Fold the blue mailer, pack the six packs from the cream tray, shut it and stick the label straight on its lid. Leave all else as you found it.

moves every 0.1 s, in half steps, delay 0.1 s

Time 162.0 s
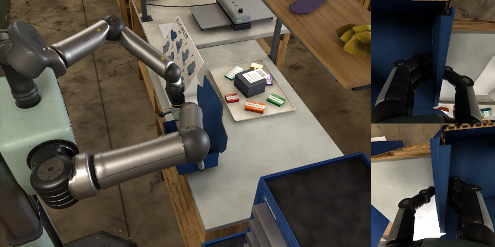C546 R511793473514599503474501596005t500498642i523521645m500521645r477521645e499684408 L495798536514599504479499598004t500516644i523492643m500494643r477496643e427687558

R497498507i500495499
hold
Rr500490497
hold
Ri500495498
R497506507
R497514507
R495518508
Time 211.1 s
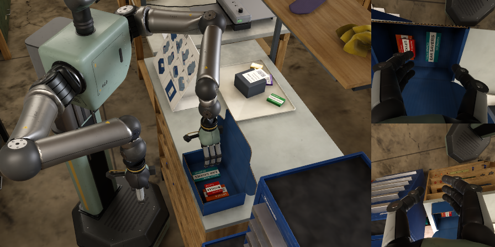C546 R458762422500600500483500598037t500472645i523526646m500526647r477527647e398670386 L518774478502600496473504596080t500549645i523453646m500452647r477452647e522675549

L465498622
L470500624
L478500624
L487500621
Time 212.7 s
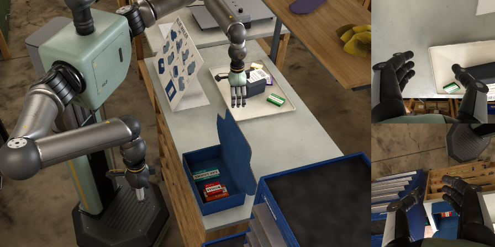C546 R458762422500600500483500598037t500472645i523526646m500526647r477527647e398670386 L557774557507599492499508600080t500549645i523453646m500452647r477452647e514678622

L580498585499516494500e491502515
L560498597498516492500e482498528
L545496611498516492500e476514538
L534496620500516493500e471516544
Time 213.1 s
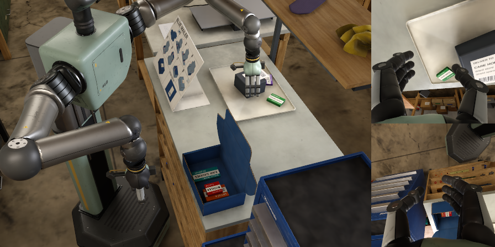C546 R459762422500600500483500598037t500472645i523526646m500526647r477527647e398670386 L575774576510599490511509599080t500549645i523453646m500452647r477452647e512679626

L529498623500516493500e474522537
L529498620499516494500
L529498620499514494500
L530498622500514493500
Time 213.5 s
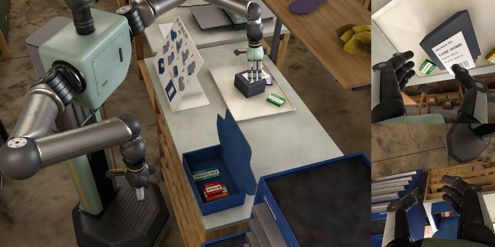C546 R458762422500600500483500598037t500472645i523526646m500526647r477527647e398670386 L582773602512598487523510597080t500549645i523453646m500452647r477452647e505683635

L529498620500516493500
L529496620499516494500
L527498617500516496500
L525504609500514496500
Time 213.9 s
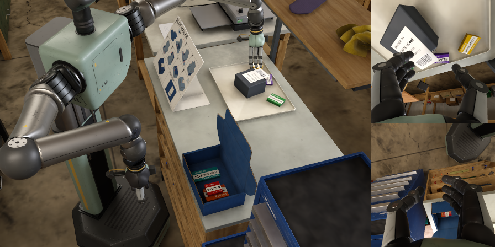C546 R458762422500600500483500598037t500472645i523526646m500526647r477527647e398670386 L588773629515598484534511593080t500549645i523453646m500452647r477452647e505685635

L523524594501510494500
L517542569501508494500
L507532538501506497500
L499510514
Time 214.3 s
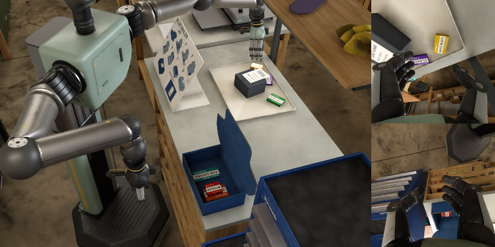C546 R459762422500600500483500598037t500472645i523526646m500526647r477527647e398670386 L594779649516597482542510590080t500549645i523453646m500452647r477452647e515694622

hold
hold
hold
hold
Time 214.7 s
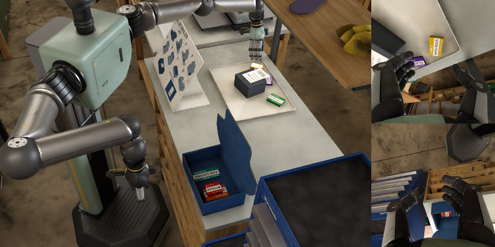C546 R458762422500600500483500598037t500472645i523526646m500526647r477527647e398670386 L594780651516597481544510589080t500549645i523453646m500452647r477452647e516696621

L498498497
L497496495
L495496496
hold
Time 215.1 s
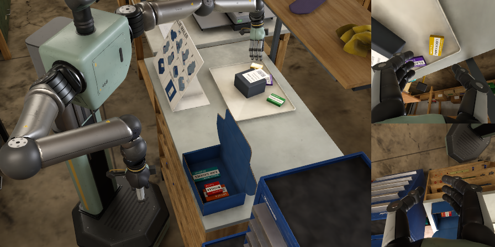C546 R459762422500600500483500598037t500472645i523526646m500526647r477527647e398670386 L594780650516597482543510590080t500549645i523453646m500452647r477452647e516696621

hold
hold
L493536497t500499500i500503500m500503500r500503500
L491572494502502499500t500497500i500505500m500505500r500505500
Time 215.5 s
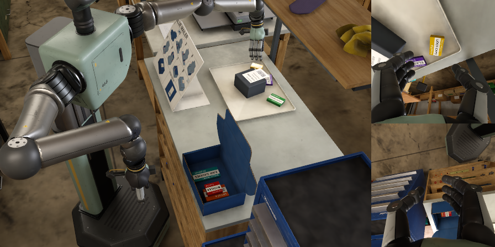C546 R458762422500600500483500598037t500472645i523526646m500526647r477527647e398670386 L594781650516597481543510590080t500549645i523453646m500452647r477452647e516696621

L491580496t500496500i500505500r500505500
L494564499t500496500i500505500m500505500r500505500
L496544498t500497500i500505500m500505500r500505500
L496526498t500497500i500505500m500505500r500505500
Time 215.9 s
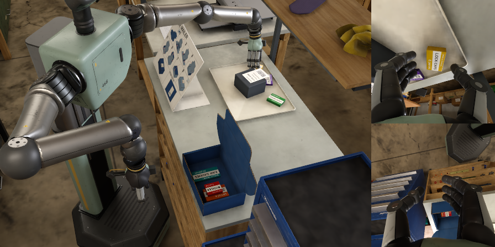C546 R459762422500600500483500598037t500472645i523526646m500526647r477527647e398670386 L593797650516597482544509589071t500546645i523458646m500458647r477458647e515705620

L496510498500500500500t500495500i500505500m500505500r500505500
Lt500495500i500505500m500505500r500505500
Lt500495500i500505500m500505500r500505500
Lt500495500i500505500m500505500r500505500
